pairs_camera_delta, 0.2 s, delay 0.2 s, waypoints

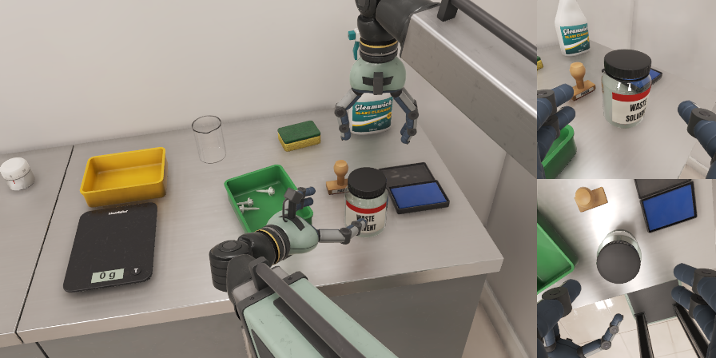R 190 -83 882, 11 78 62, 98 1 -18, 86, tips 0 -52 145, 12 51 146, -12 51 146. L 114 56 884, 68 -29 67, 73 38 -57, 98, tips 0 58 145, 12 -57 147, -12 -57 147. Camera 742, -9 -76 -65

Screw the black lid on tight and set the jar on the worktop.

done
